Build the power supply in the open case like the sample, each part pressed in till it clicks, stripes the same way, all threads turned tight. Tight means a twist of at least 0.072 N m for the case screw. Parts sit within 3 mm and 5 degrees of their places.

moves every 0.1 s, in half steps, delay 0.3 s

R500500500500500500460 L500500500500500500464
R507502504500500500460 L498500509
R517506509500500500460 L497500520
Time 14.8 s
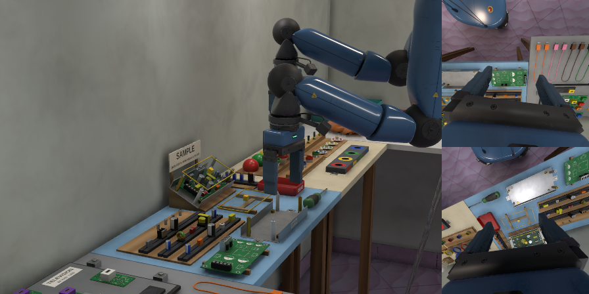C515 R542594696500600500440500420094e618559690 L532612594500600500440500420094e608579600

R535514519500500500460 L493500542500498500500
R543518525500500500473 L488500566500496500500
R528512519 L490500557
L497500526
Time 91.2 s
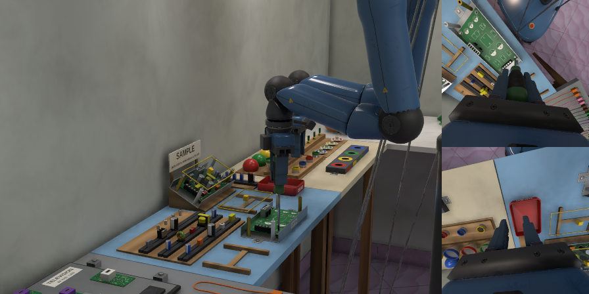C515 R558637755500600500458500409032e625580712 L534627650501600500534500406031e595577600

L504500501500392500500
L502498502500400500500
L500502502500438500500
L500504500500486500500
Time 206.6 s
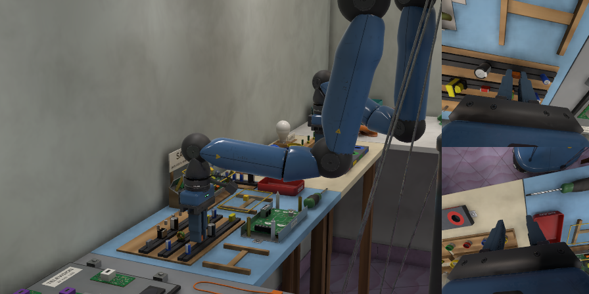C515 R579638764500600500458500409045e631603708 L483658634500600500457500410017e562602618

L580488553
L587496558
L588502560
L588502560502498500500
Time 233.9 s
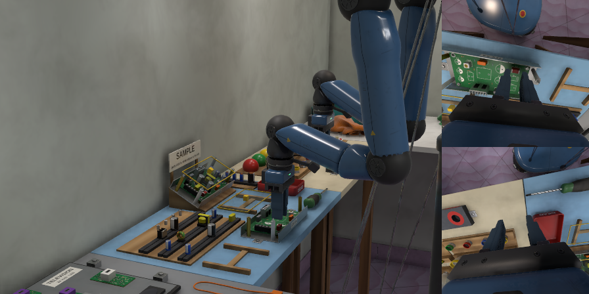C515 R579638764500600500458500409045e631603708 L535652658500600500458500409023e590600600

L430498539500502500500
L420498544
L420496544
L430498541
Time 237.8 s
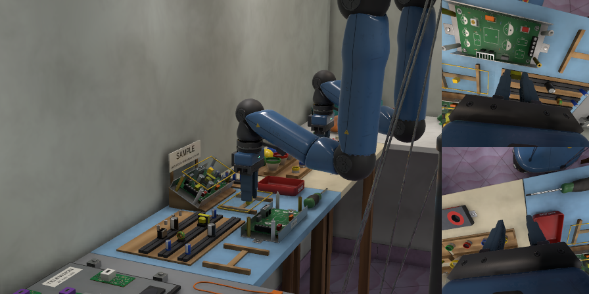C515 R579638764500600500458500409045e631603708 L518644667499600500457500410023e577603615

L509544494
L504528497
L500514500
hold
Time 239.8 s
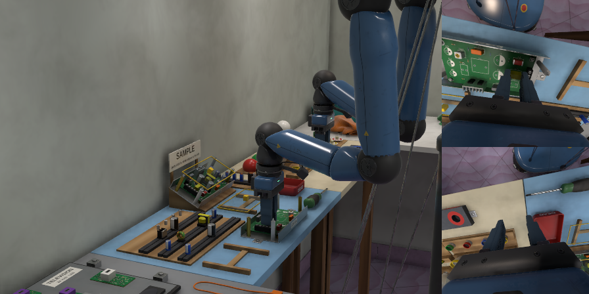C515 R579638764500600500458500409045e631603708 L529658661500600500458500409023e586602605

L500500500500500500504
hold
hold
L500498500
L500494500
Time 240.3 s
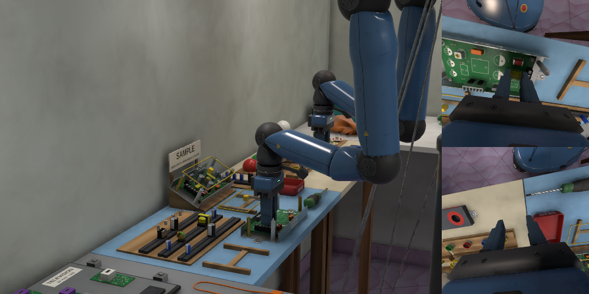C515 R579638764500600500458500409045e631603708 L529658661500600500458500409023e586602605

L500490500
L500488500
L500490500
L502494500
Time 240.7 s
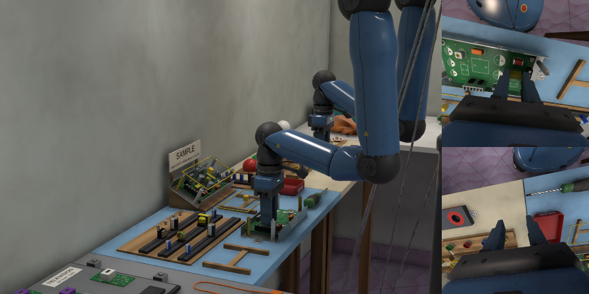C515 R579638764500600500458500409045e631603708 L529658661500600500458500409027e586602605

hold
hold
L500500500500500500480
hold
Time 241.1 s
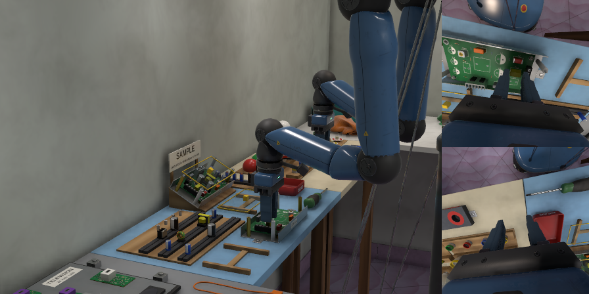C515 R579638764500600500458500409045e631603708 L529656661500600500458500409027e586602605

hold
hold
hold
hold
hold
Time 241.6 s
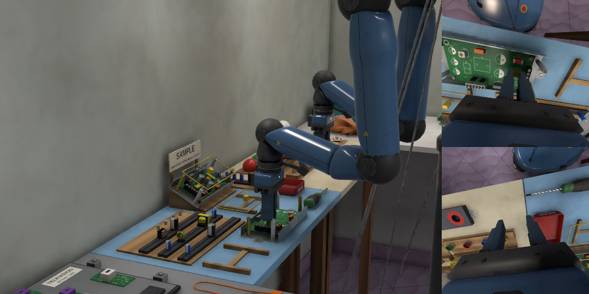C515 R579638764500600500458500409045e631603708 L529656661500600500458500409006e586602605

L500504500
L500510500
L500514500
L500514500
L500516500
L500520500
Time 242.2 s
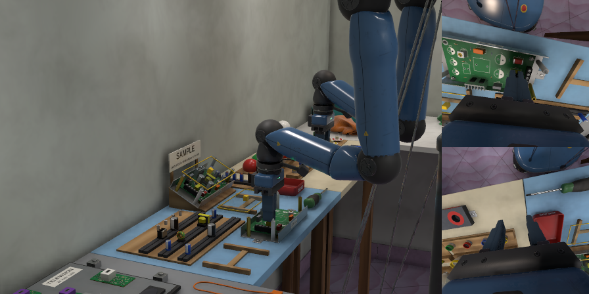C515 R579638764500600500458500409045e631603708 L529657661500600500458500409004e586602605

L500522500
L500524500
hold
hold
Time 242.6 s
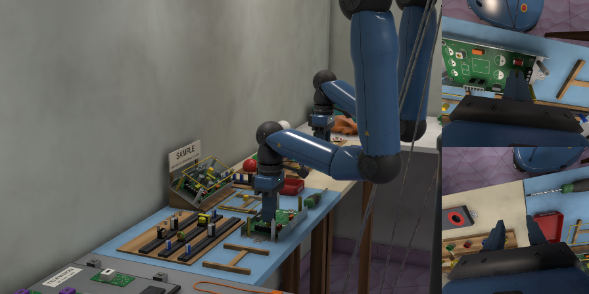C515 R579638764500600500458500409045e631603708 L529657661500600500458500409004e586602605

L500512500
L500500500
L500480500
L498460498
L489458496
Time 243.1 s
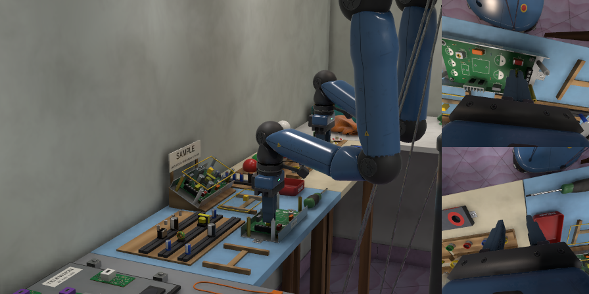C515 R579638764500600500458500409045e631603708 L529657661500600500458500409004e586602605

L475468494500500500532
L456484489
L437496487
L420498483
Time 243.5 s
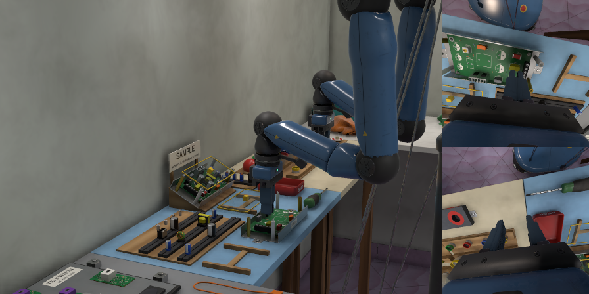C515 R579638764500600500458500409045e631603708 L527650661500600500458500409004e586602606

L405498480
L401498477
L401498477
L401498479
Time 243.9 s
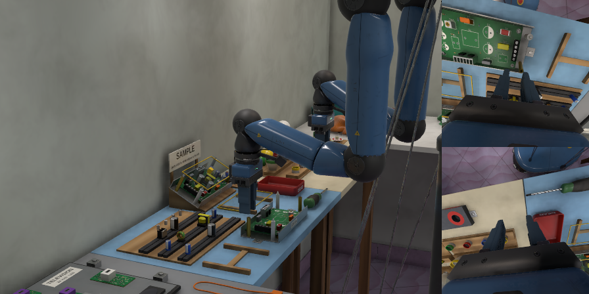C515 R579638764500600500458500409045e631603708 L512649657501600500458501409033e580603613

L399498479498502502500
L399498479
L401498479
L409496479
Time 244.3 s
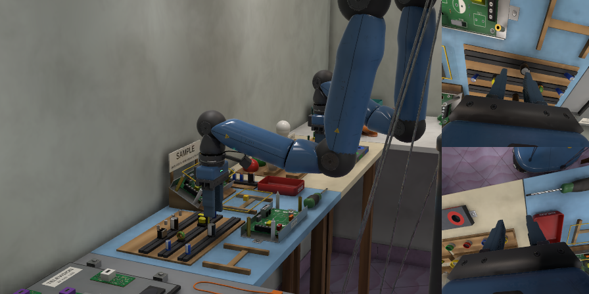C515 R579638764500600500458500409045e631603708 L490648652501600500457501410036e564602621

L420498481
L436508485
L456518489
L477524496
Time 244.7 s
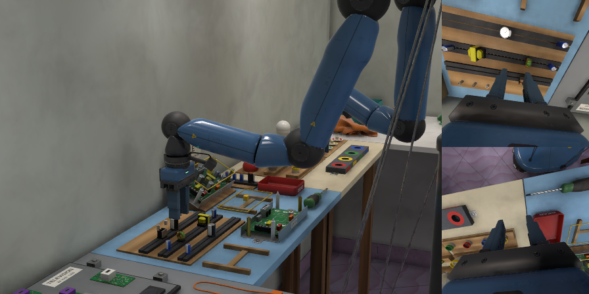C515 R579638764500600500458500409045e631603708 L468648647500600500457500410036e546597625

L491524497
L500514498
hold
hold
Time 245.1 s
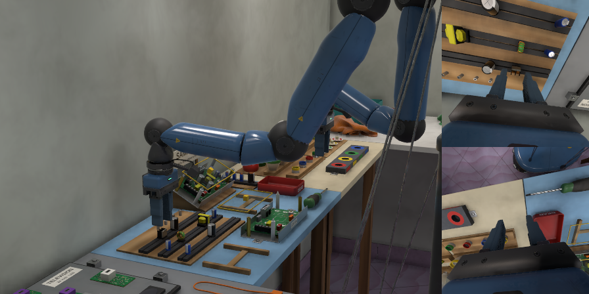C515 R579638764500600500458500409045e631603708 L460652645500600500457500410036e537594625

hold
hold
L500508500
L498516500
L498518500
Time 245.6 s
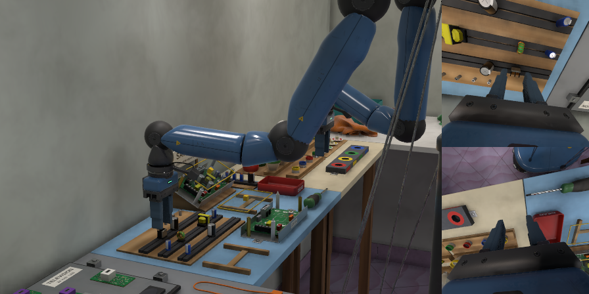C515 R579638764500600500458500409045e631603708 L460653645500600500457500410036e537594625

L500514500
L500508500
hold
hold
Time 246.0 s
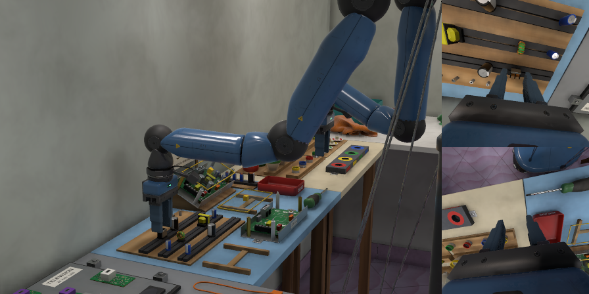C515 R579638764500600500458500409045e631603708 L460656645500600500457500410036e537594625

L500500500500500500464
hold
hold
hold
hold
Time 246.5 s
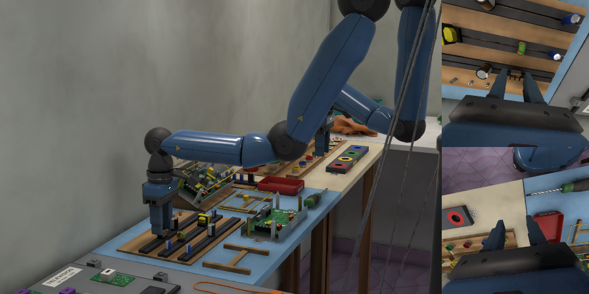C515 R579638764500600500458500409045e631603708 L460658645500600500457500410036e537593626

hold
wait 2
L500488500
L502472500
L504452499
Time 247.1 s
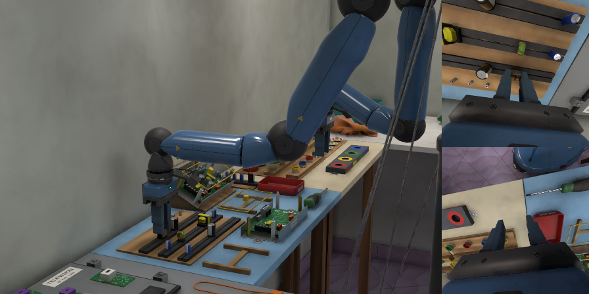C515 R579638764500600500458500409045e631603708 L460658645500600500457500410021e537593626

L511438502
L534448510
L560466518
L579484525
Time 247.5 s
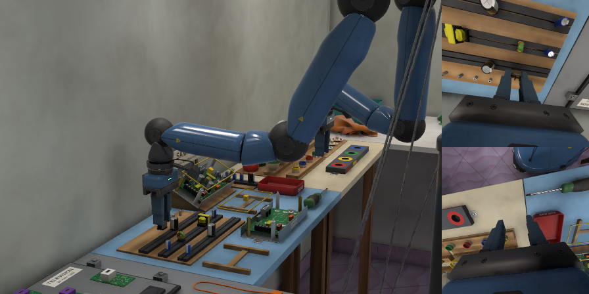C515 R579638764500600500458500409045e631603708 L460650645499600500457500410021e538594625

L590496527
L594500528
L594500528
L594502528
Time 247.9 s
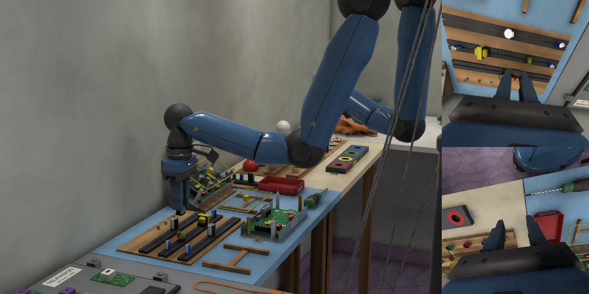C515 R579638764500600500458500409045e631603708 L474643650499600500457499410021e547598625

L594502528
L594502528502498498500
L592502529
L588504527
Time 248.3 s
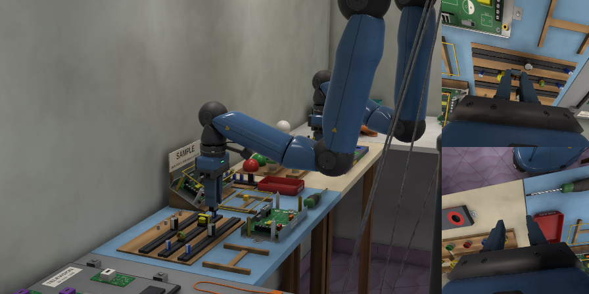C515 R579638764500600500458500409045e631603708 L495643656499600499457499410021e563602622

L581510524
L558534518
L532552511
L515548505
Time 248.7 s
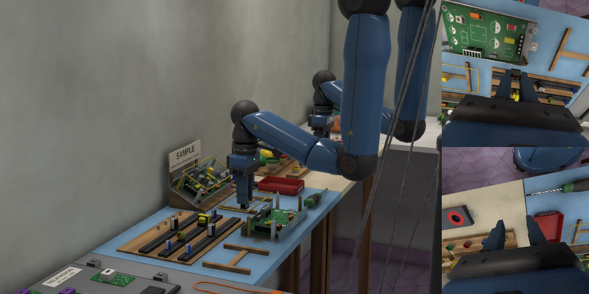C515 R579638764500600500458500409045e631603708 L515644662500600500458500409021e576603616

L504532501
L500516500
hold
hold
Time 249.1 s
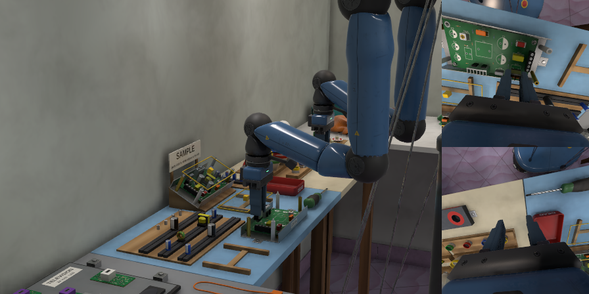C515 R579638764500600500458500409045e631603708 L522653664500600500458500409021e581603611

hold
hold
hold
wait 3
L500506500
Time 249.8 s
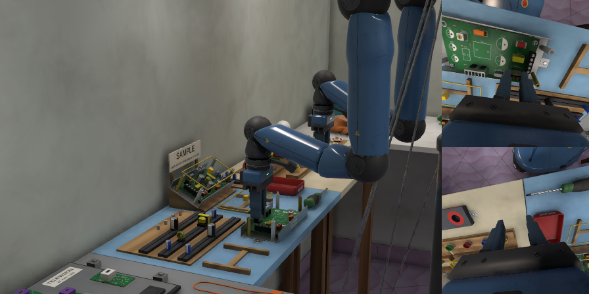C515 R579638764500600500458500409045e631603708 L522655664500600500458500409021e581603611

L500514500
L500516498
L500512498
L500504500
hold
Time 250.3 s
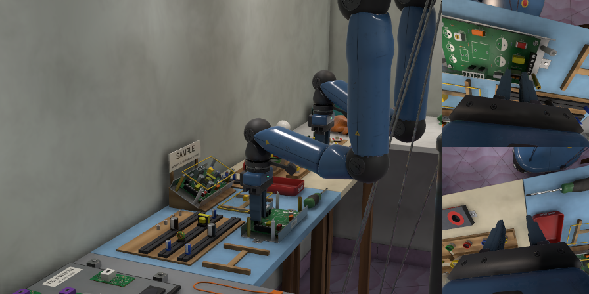C515 R579638764500600500458500409045e631603708 L522657664500600500458500409021e581603611

hold
L500506500
L500510500
L500514500
L500518500
hold
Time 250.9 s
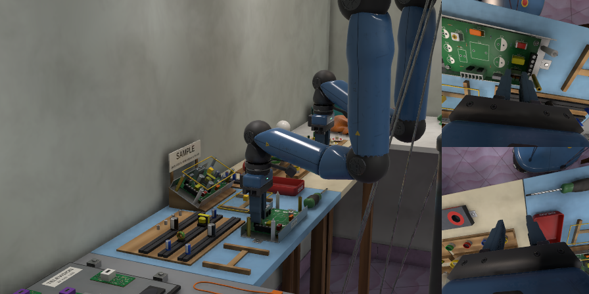C515 R579638764500600500458500409045e631603708 L522657664500600500458500409021e581603611

R498500500
L500512500
L500506500
L500502500500500500500
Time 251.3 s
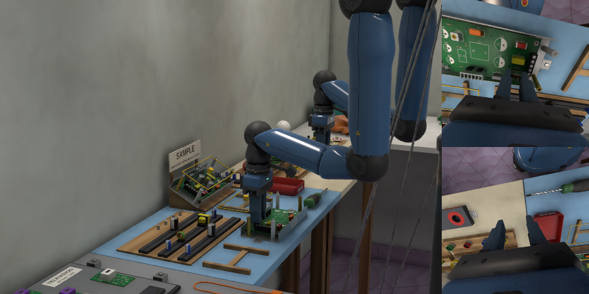C515 R579638764500600500458500409045e631603708 L522658664500600500458500409021e581603611

L500496500
hold
hold
hold
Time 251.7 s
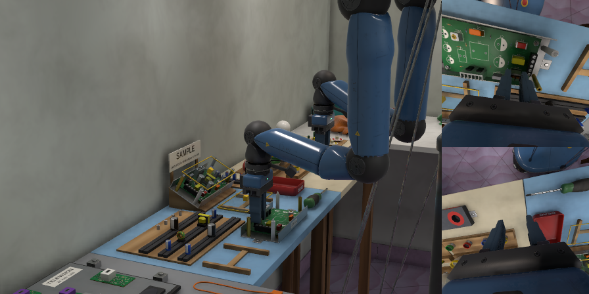C515 R579638764500600500458500409045e631603708 L522658664500600500458500409021e581603611

L500498500
L500500500500500500510
L500500500500500500505
hold
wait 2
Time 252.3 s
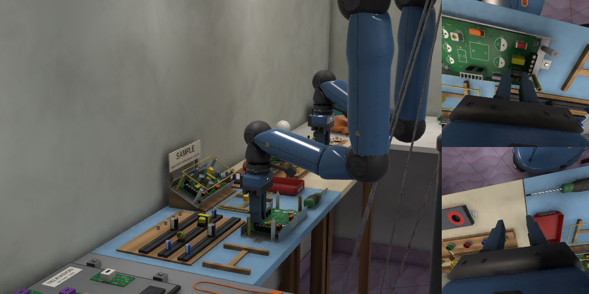C515 R579638764500600500458500409045e631603708 L522658664500600500458500409021e581603611

hold
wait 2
L500490500
L500476500
L496464501
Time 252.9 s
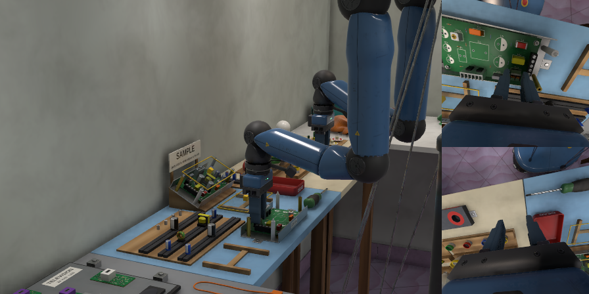C515 R579638764500600500458500409045e631603708 L522658664500600500458500409026e581603611

L492460501
L476470502
L460484503500500500522
L440494504
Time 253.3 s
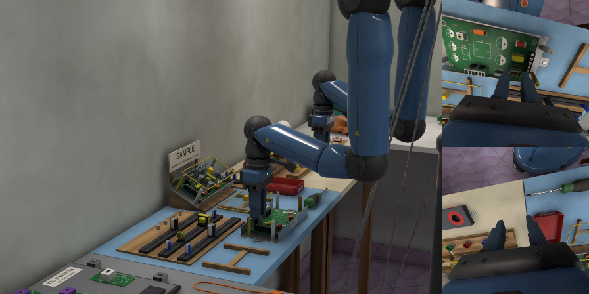C515 R579638764500600500458500409045e631603708 L522653664500600500458500409026e581603611

L422496507
L410496509500502500500
L408496508
L416496506
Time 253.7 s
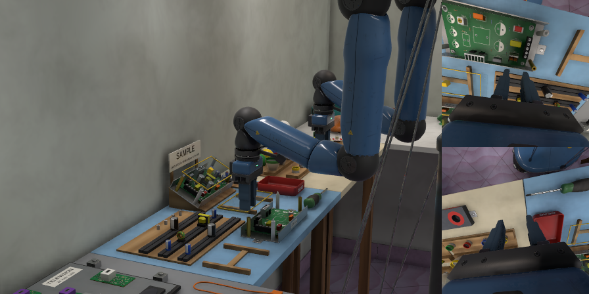C515 R579638764500600500458500409045e631603708 L513649665500600500458500409028e575603616

L432498506
L452504504
L470508501
L484514501
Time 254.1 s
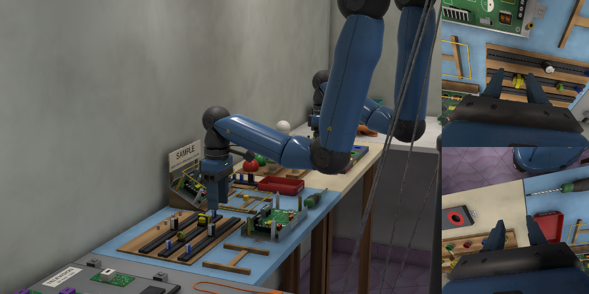C515 R579638764500600500458500409045e631603708 L493648667501600500457500410048e560601625

L494516501
L498510500
hold
hold
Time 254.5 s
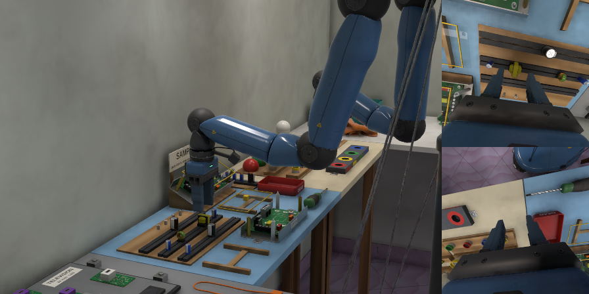C515 R579638764500600500458500409045e631603708 L485650667500600500457500410048e554599628

L502500500
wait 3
L500506502
L502514502
L502522502
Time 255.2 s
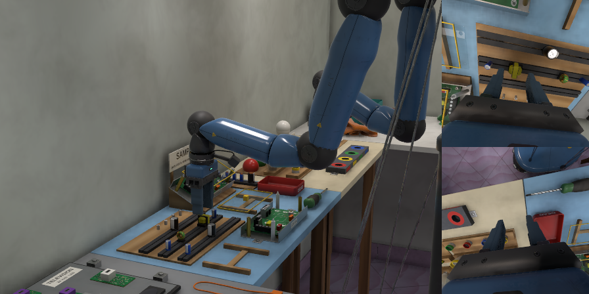C515 R579638764500600500458500409045e631603708 L485652667500600500457500410048e554599628

L502528502
L500526500
L500518500
L500508500
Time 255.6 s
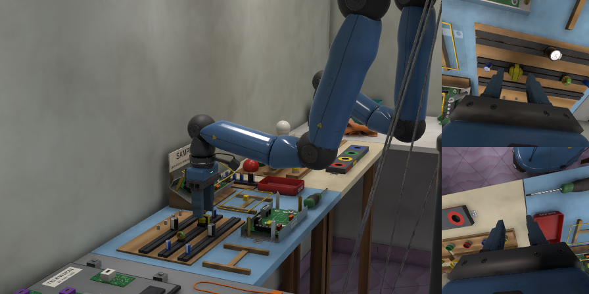C515 R579638764500600500458500409045e631603708 L485655667500600500457500410048e555599628

hold
hold
L500498500500500500460
L500500500500500500460
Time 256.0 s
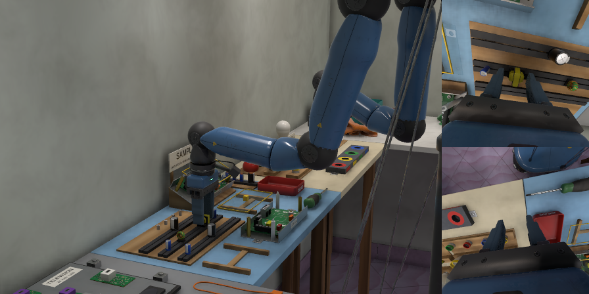C515 R579638764500600500458500409045e631603708 L485659668500600500457500410048e555600628

L500500500500500500460
L500500500500500500460
L500498500500500500466
hold
hold
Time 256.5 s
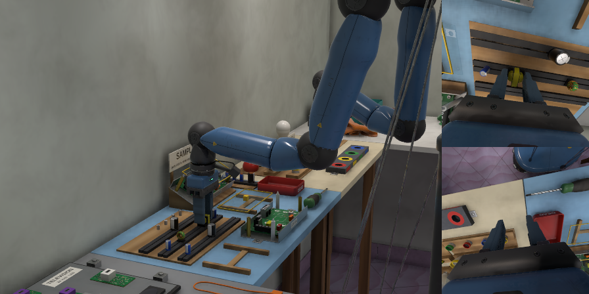C515 R579638764500600500458500409045e631603708 L486659668500600500457500410033e555600628

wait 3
L500488500
L502474500
L504454499
L510440500
L532446507
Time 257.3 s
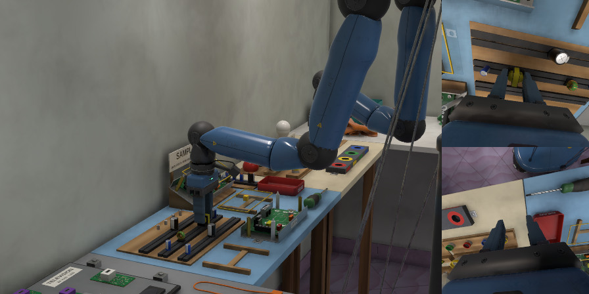C515 R579638764500600500458500409045e631603708 L485658668500600500457500410033e555599628

L557464512
L578482517
L591494519
L594500518
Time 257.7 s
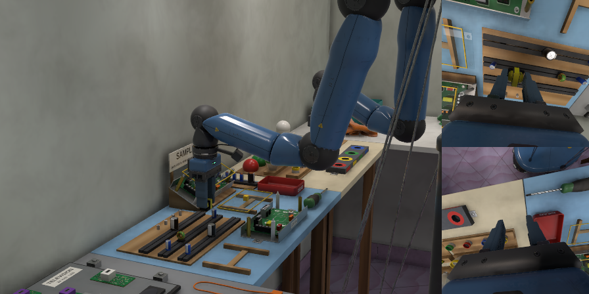C515 R579638764500600500458500409045e631603708 L489647668500600500457500410033e556600627

L595500520
L595500520
L595502520500498498500
L591506519
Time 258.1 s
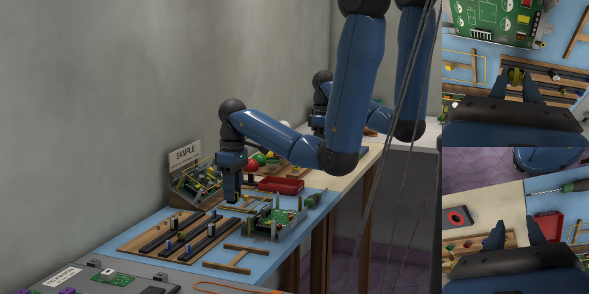C515 R579638764500600500458500409045e631603708 L508644672500600500457500410033e568602622

L580512517
L557532512
L532552507
L515548504
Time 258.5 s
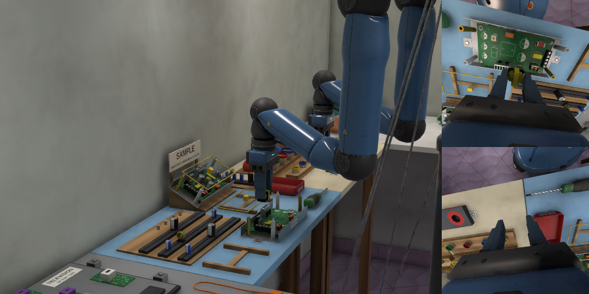C515 R579638764500600500458500409045e631603708 L529645677500600499458499409033e576603615

L504530501
L500514500
hold
hold
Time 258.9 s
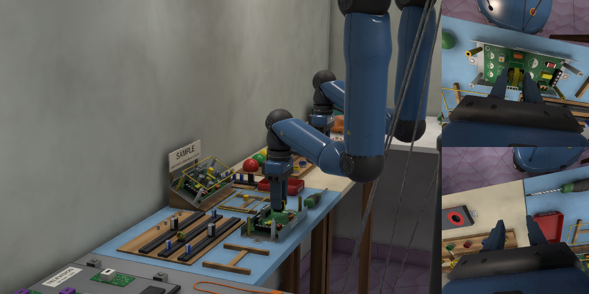C515 R579638764500600500458500409045e631603708 L537654679500600499458500409033e578603611

hold
hold
hold
hold
hold
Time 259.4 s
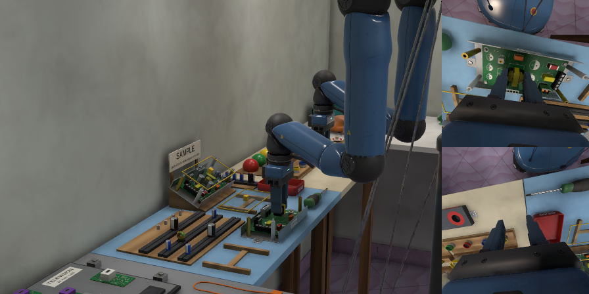C515 R579638764500600500458500409045e631603708 L537656679500600500458500409033e579603611

hold
L500508500
L500514500
L500514498
L500510498
L500506500
hold
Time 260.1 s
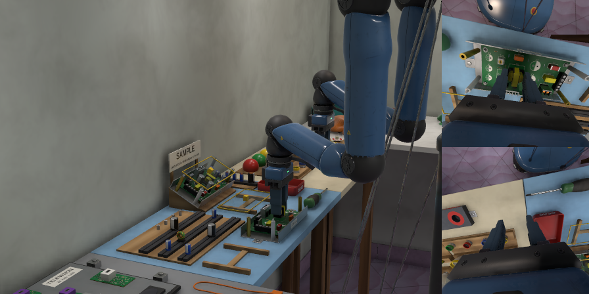C515 R579638764500600500458500409045e631603708 L537657679500600500458500409033e579603611

hold
L500506500
L500510500
L500514500
L500518500
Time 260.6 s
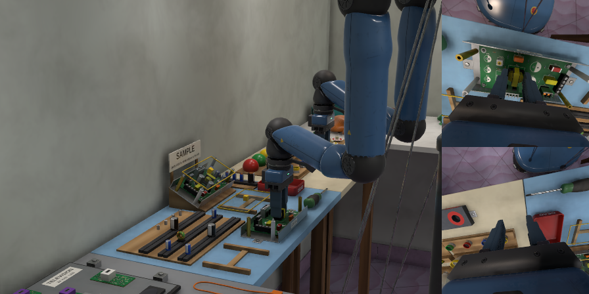C515 R579638764500600500458500409045e631603708 L537659679500600500458500409033e579603611

L500520500500500500500
hold
L500518500
hold
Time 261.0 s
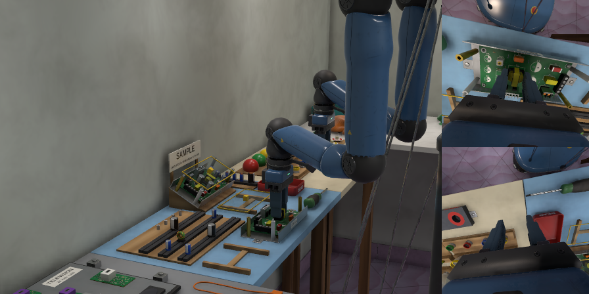C515 R579638764500600500458500409045e631603708 L537659679500600500458500409033e579603611

L500512500
L500506500
L500502500
L500496500
hold
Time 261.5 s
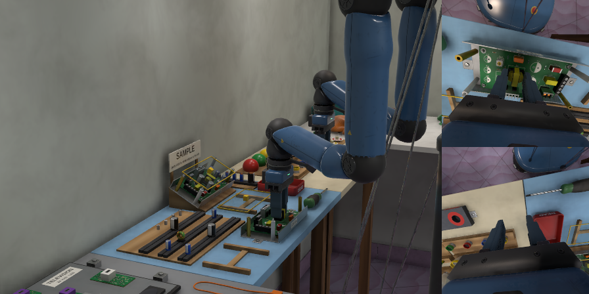C515 R579638764500600500458500409045e631603708 L537659679500600500458500409033e579603611

hold
hold
L500500500500500500510
L500500500500500500504
hold
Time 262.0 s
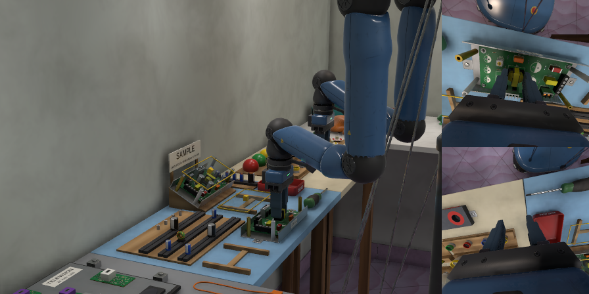C515 R579638764500600500458500409045e631603708 L537659679500600500458500409033e579603611

hold
hold
hold
hold
hold
